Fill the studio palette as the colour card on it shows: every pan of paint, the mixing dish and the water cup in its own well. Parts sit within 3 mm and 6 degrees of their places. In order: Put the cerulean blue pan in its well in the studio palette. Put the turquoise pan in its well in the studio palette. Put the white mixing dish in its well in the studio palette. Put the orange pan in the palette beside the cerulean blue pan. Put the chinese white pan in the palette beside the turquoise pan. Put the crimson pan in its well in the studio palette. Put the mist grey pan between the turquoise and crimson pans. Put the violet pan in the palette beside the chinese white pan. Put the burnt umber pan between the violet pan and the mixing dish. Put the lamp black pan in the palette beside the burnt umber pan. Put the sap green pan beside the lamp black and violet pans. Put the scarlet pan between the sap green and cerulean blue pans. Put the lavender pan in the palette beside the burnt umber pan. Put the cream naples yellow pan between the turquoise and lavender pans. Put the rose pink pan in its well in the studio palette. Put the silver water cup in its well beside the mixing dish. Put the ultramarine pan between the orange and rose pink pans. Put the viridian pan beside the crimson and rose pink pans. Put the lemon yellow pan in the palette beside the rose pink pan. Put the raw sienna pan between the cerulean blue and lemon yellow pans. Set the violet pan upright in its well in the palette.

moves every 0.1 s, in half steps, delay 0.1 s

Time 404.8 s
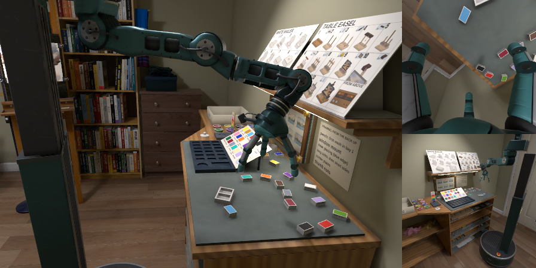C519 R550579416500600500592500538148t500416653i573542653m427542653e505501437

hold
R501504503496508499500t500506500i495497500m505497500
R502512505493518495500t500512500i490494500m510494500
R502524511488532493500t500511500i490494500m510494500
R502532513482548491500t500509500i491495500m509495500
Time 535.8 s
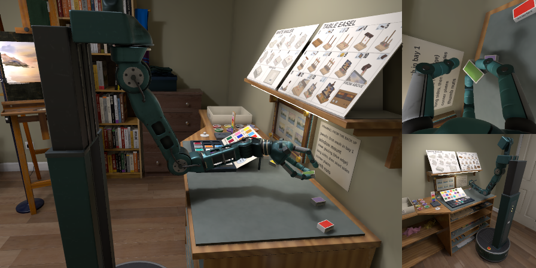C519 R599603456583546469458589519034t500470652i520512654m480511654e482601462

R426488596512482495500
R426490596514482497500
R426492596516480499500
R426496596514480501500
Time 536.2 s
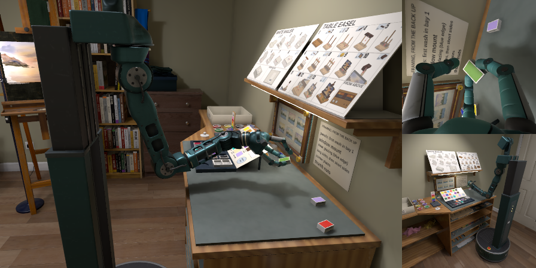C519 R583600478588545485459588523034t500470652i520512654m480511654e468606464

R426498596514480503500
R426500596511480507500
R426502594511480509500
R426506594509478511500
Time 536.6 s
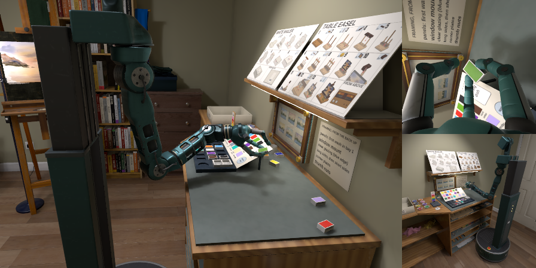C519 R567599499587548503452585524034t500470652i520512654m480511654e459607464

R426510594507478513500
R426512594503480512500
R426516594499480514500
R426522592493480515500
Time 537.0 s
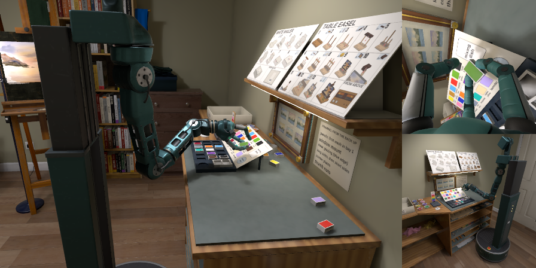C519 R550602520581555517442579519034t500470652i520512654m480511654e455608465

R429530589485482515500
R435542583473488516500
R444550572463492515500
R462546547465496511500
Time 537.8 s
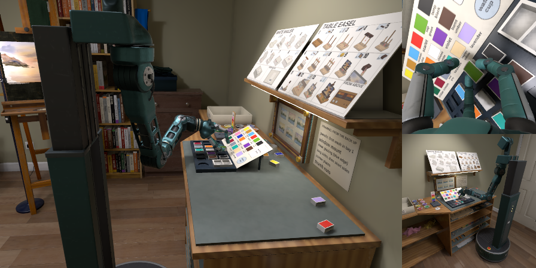C519 R531616543570572504429569488034t500470652i520512654m480511654e456605479

hold
R500514500498500500500
R500526500496502500500
R502526500
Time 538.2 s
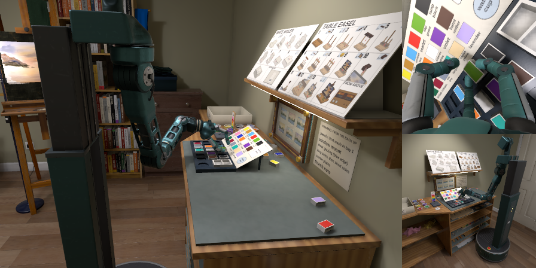C519 R531618543569572503429569487034t500470652i520512654m480511654e456605479

R502518502
R500512500
R498506500
R498504502500500502500
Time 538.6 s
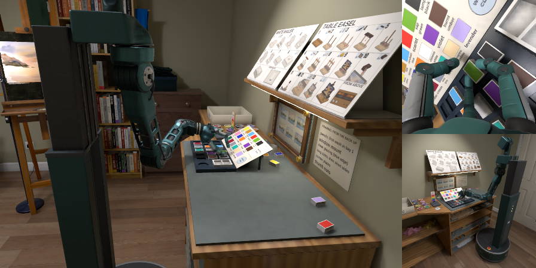C519 R531622543570572502429569487034t500470652i520512654m480511654e455605479

R498504502500500506500
R502502502499500510500
R504500500499500510500
R502500500500500506500
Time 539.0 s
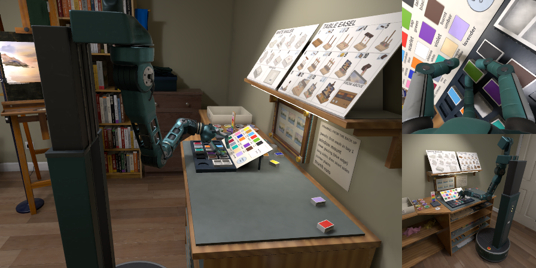C519 R531623544566575502426566487034t500470652i520512654m480511654e456605480

hold
hold
Ri502501500m498501500
Ri504502500m496502500
Ri505503500m495503500
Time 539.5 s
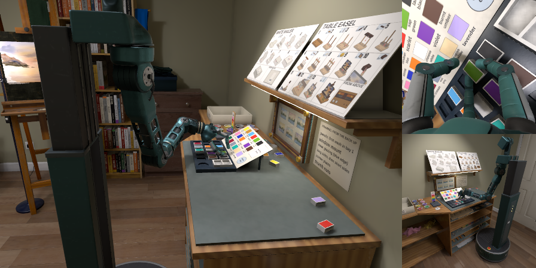C519 R531623543565576502424564487035t500470652i520512654m480512654e457604480

hold
R500500498
Ri502501501m499501501
Ri500500501m501499501
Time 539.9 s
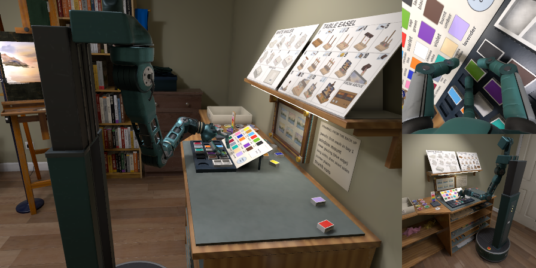C519 R531622543565576502425564487040t500470652i523513653m476514653e457604480

Ri498499501m504497501
Ri496498501m505497501
Ri495497501m505497500
Ri496498500
Rm502499498
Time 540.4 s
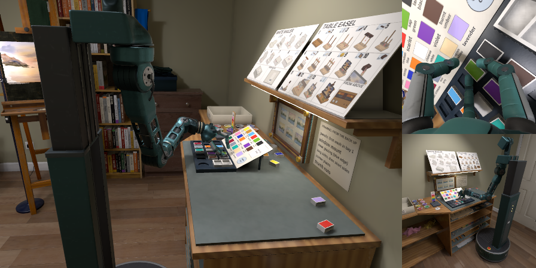C519 R531622543565576502424564487035t500470652i521512655m480512655e457604480

R502498500i499499498m499500498
R502486500502500500500i502501499m496502499
R502470500506502500500i505503499m496502499
R502470496520508502500i505503499
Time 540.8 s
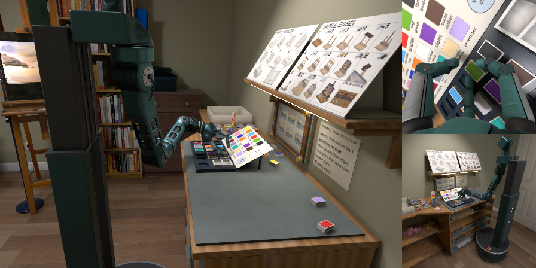C519 R531621543564576503424564488037t500470652i521512654m478513654e457604480

R503478490534514501500i502501499m500500499
R503482486540516501500
R503488490526512500500i499499499
R502496498510504501500
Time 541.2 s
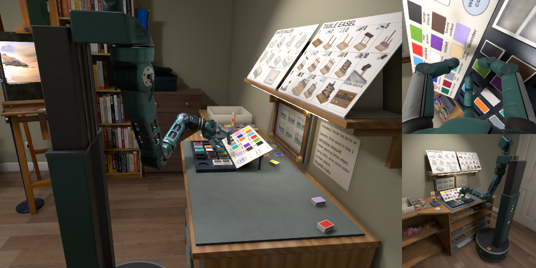C519 R532616542565575515424564510040t500470652i525514653m477514653e456605478

hold
hold
R503492492516508501500
R505486484532516503500
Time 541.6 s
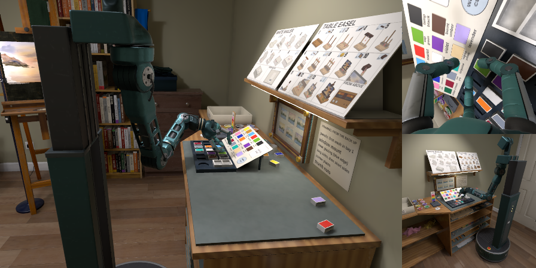C519 R532615542564575516424563513039t500470652i524514652m477513653e456605478

R508484481538518503500
R508482479540520503500
R510480473548524504500
R515478465556530506500
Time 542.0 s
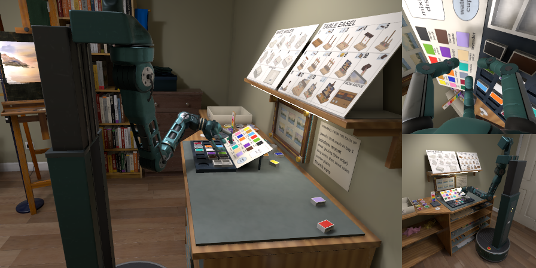C519 R534611538566569529426553542039t500470652i524514652m477513653e456606474

R519478457559534509500
R520478451559536509500
R522480448557538511500
R524480446557538511500
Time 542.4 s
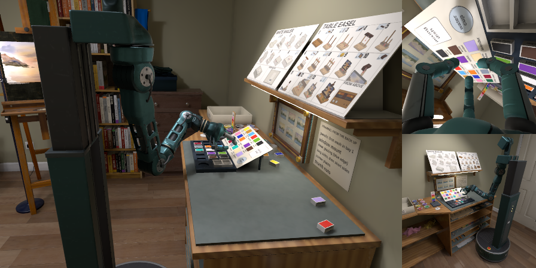C519 R538606528571558540439521577039t500470652i524514652m477513653e455607470

R525484442557538511500
R525486438555540510500
R527486436555540512500
R529488434555540512500
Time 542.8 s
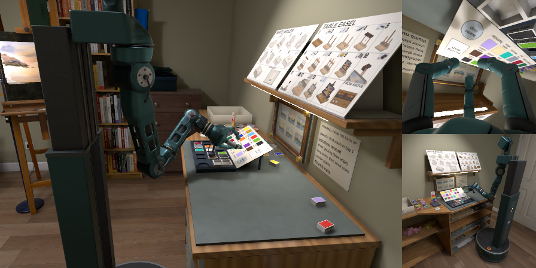C519 R544602515579547541464480591039t500470652i524514652m477513653e456608466

R530490432555542510500
R530490430555542510500
R530492430553542510500
R532492428553542510500
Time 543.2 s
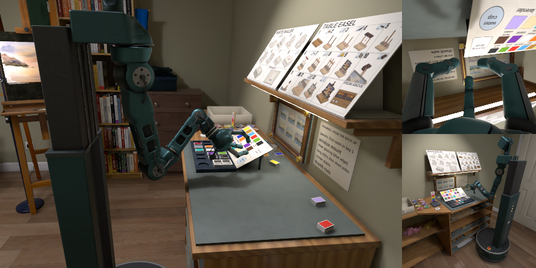C519 R550600500587538533495441581039t500470652i524514652m477513653e457608463

R532494426553542510500
R532494424556542508500
R532496424556542508500
R530498430550540508500
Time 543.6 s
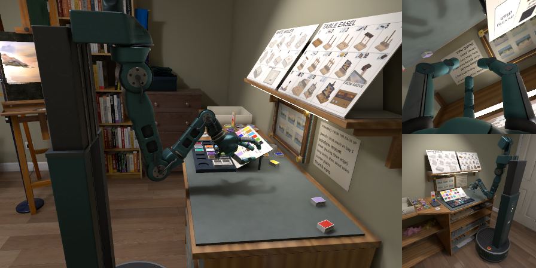C519 R557599484592533519521414547039t500470652i524514652m477513653e461607461

R517500457530526504500
R505500484
hold
hold
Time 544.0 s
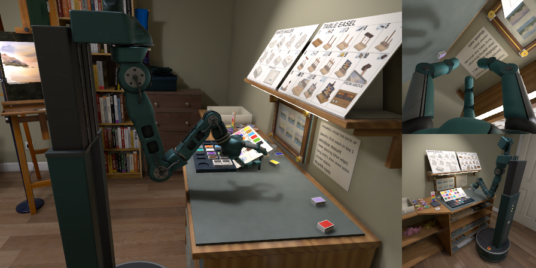C519 R560599475594533511529408527039t500470652i524514652m477513653e464607460

R515500469524518504500
R529500438546536508500
R534502423554542508500
R534502423556542506500
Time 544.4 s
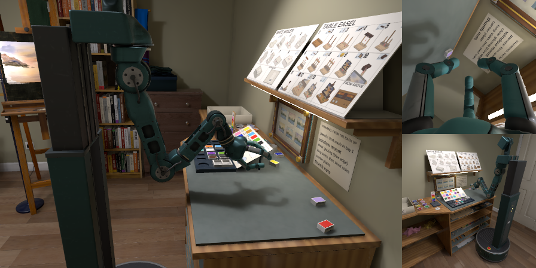C519 R564599467594535502535406501039t500470652i524514652m477513653e467606459

R532504424556544506500
R530504426554544506500
R530506428554544506500
R532508430554544506500
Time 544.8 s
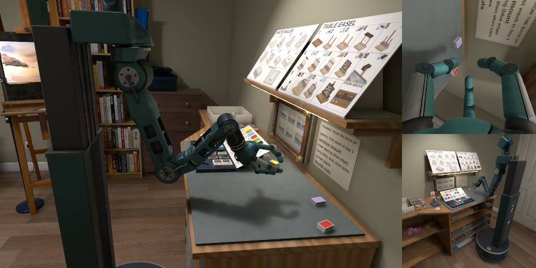C519 R571600450590542487531418452039t500470652i524514652m477513653e474604453

R532508432554542506500
R529510434554542506500
R529510436554544506500
R529512438554544506500
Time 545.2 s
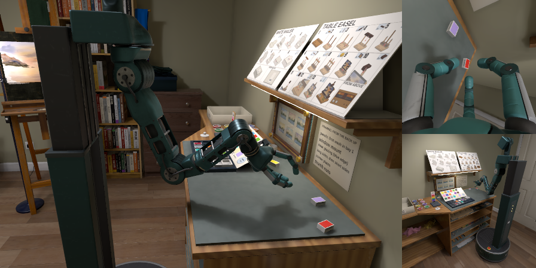C519 R578602435582553478513446417039t500470652i524514652m477513653e480601447

R529512442554544508500
R528514446554542508500
R530516450554542508500
R528516452553542510500
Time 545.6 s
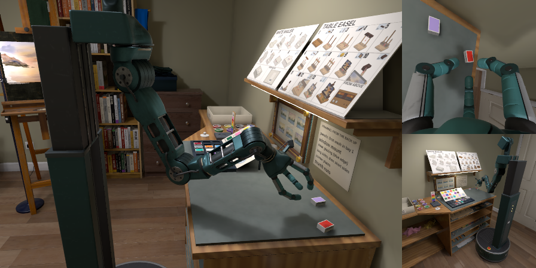C519 R584606422571567478485484402039t500470652i524514652m477513653e486597440

R527516458555542512500
R527518462555542514500
R527520468553540514500
R526520472553538516500
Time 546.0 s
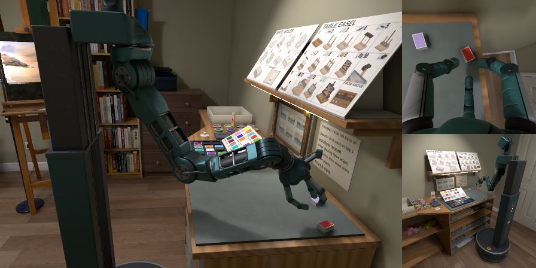C519 R590610414557581489454520413039t500470652i524514652m477513653e493592433

R524520478553538518500
R521518484551536518500
R519516489545530518500
R515514493537526517500
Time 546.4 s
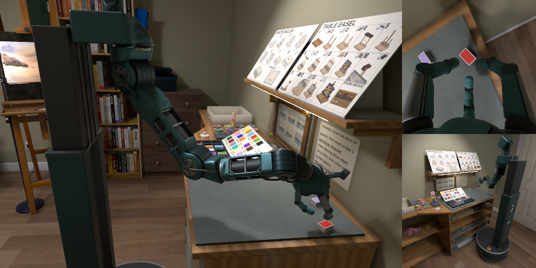C519 R594614410545589508429541442039t500470652i524514652m477513653e499585426

R510510499527518512500
R506506500517512507500
hold
hold
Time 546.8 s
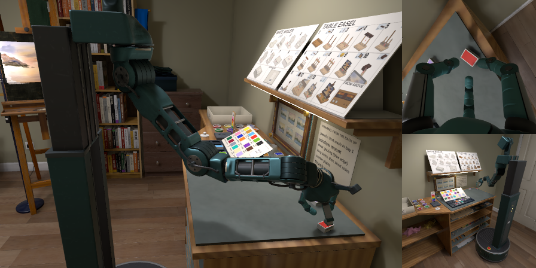C519 R596616410539590520420544459039t500470652i524514652m477513653e502580423

hold
R510512505i502501500m498501500
R519526508500502500500
R521530512m498501500
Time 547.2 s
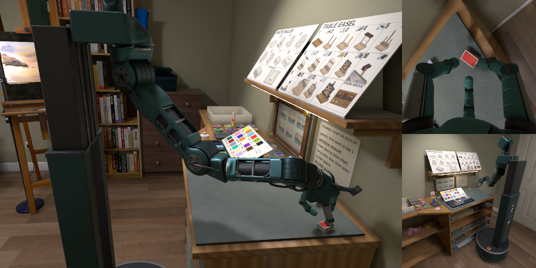C519 R598618410539590520420544459040t500470652i524514652m476514653e503580423

R521530512
R519526510
R517522507
R513518507
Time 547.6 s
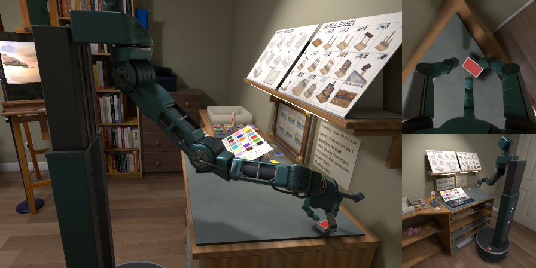C519 R602624413539590520419544460042t500470652i525515652m475515653e506576424

R510512505
R504506502
hold
R500500500
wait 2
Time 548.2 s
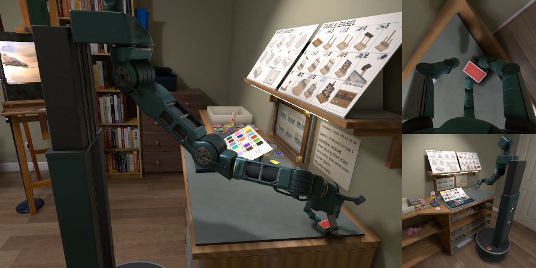C519 R604627413539590519419544460042t500470652i525515652m475515653e508574424

Ri494497500m506496500
hold
Ri494497500
Rm503498500
Ri495497499m505497499
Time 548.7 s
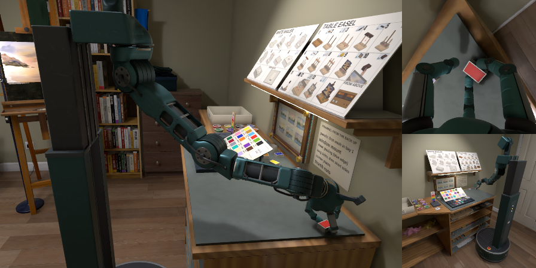C519 R604627413539590519419544460036t500470652i521512653m479512653e508574424

Ri493496499m507496498
Ri493496498m508495497
Ri492495498m509495496
Ri491495496
Ri490494496
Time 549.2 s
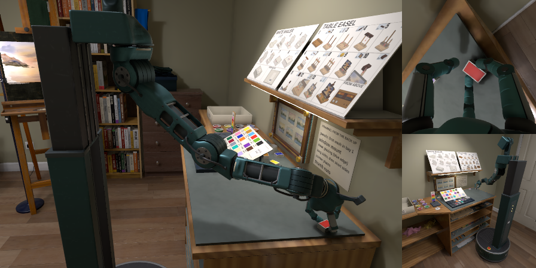C519 R604626413539590519419544460034t500470652i520512654m480511653e508574424

hold
hold
R500482500
R500466500498500498500
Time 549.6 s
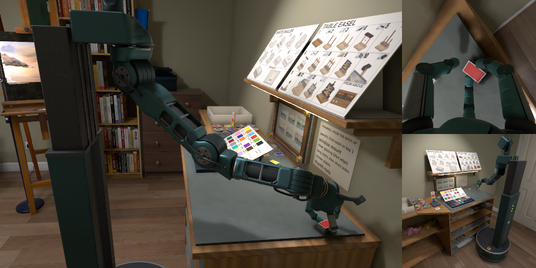C519 R604626413539590519419544460034t500470652i520512654m480511653e508574424

R498466504491496487500
R495474508484492475500
R491478511477488466500
R489478515473484464500
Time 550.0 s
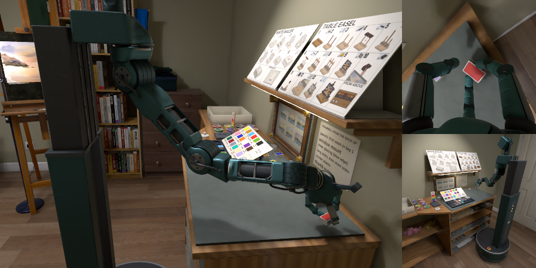C519 R604619414550586513427550453034t500470652i520512654m480511653e504580426

R484478521469482465500
R482478525463480465500
R479478530455476464500
R477476538449472466500
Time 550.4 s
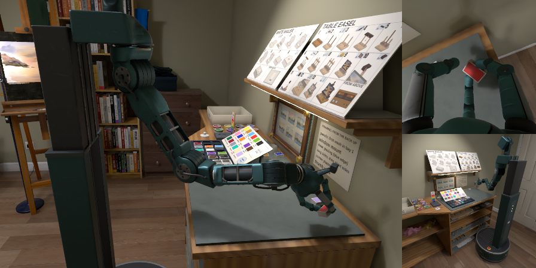C519 R601614418570571501449551430034t500470652i520512654m480511653e493591432

R474476546444470469500
R472476548444468471500
R470478552442466475500
R470480554441466479500
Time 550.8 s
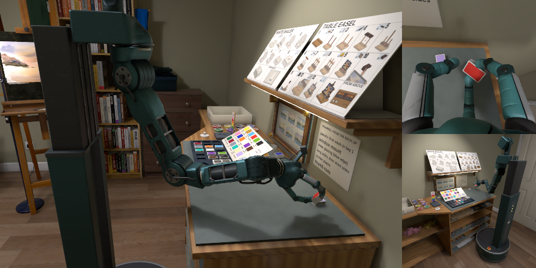C519 R595608428585552493478524406034t500470652i520512654m480511653e484599439

R469480558439466481500
R469482562439466481500
R469484566441466483500
R467484566441466485500
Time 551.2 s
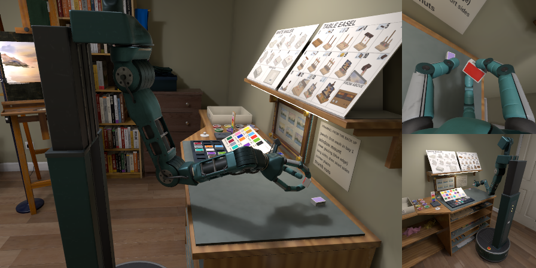C519 R588604441593536496503480402034t500470652i520512654m480511653e477603444

R467486566439466485500
R466488570439466485500
R466488572441464485500
R464490571441464485500
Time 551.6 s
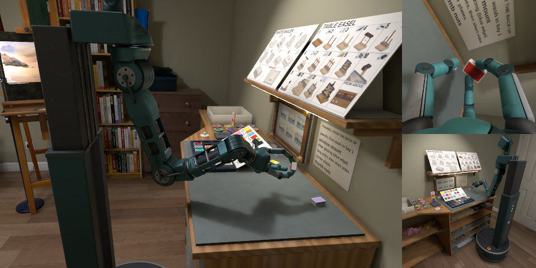C519 R581600456597525507521438424034t500470652i520512654m480511653e472605449

R464490573441466485500
R464492575441466485500
R464492575441464485500
R466494572445466488500
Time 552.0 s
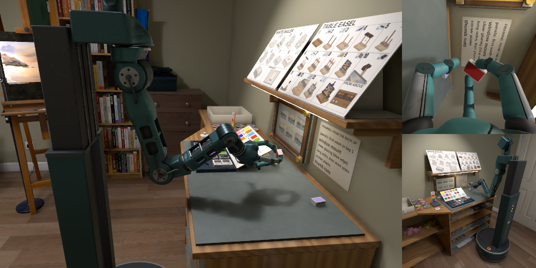C519 R573598473595521522527410466034t500470652i520512654m480511653e468606454

R478496544465478491500
R493498515
hold
hold
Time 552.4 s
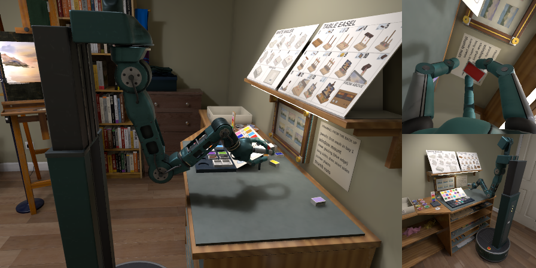C519 R569598481593521530525404490034t500470652i520512654m480511653e466607457

hold
hold
R485500533474484494500
R469498566451468486500
R460498579443462483500
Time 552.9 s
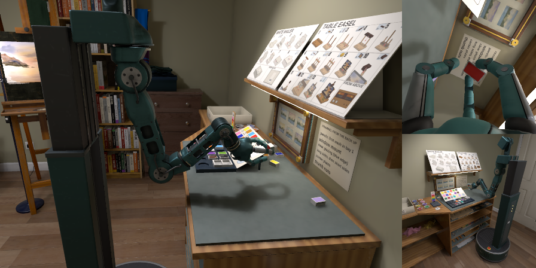C519 R568598484592522533524403498034t500470652i520512654m480511653e466606457

R460498579441462483500
R462500577441462483500
R464500577443462481500
R462504575445462482500
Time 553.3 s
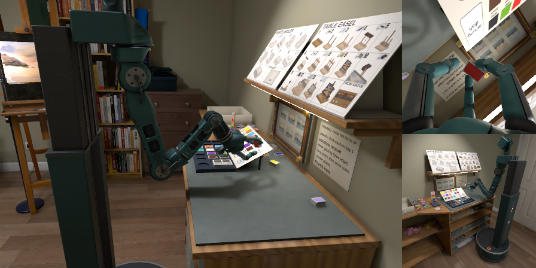C519 R559598501583529547506411544034t500470652i520512654m480511653e465607462

R462506575443460483500
R464506573443460483500
R464506571445460482500
R464508567445460482500
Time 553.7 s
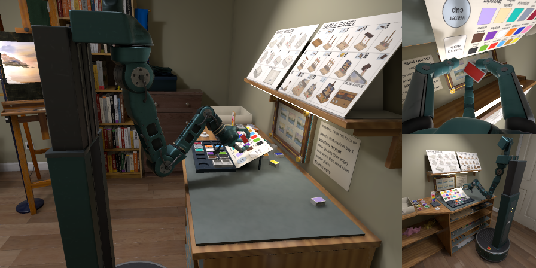C519 R551599518573541555478438575034t500470652i520512654m480511653e464606468

R467510566443458481500
R467512566443458483500
R469514562445460484500
R471514558445460484500
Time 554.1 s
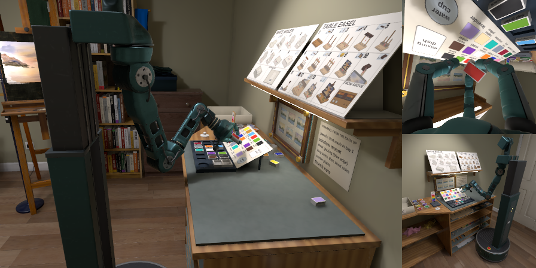C519 R543602532561556556447477582034t500470652i520512654m480511653e463605474

R472518554443460483500
R474518550443462485500
R474520546443462487500
R479522542441462487500
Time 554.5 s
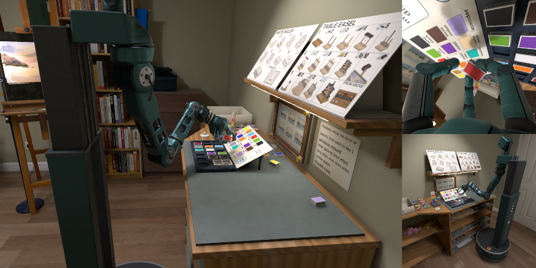C519 R537606544554571545424517563034t500470652i520512654m480511653e463603482

R481524539441462489500
R483524533441464491500
R486524527440466493500
R490524519444470496500
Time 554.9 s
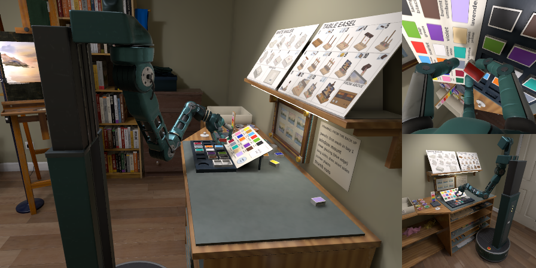C519 R532611552550583524414544526034t500470652i520512654m480511653e463600489

R495520514452476496500
R495512508466484497500
R498508504480490498500
R500504502490494499500
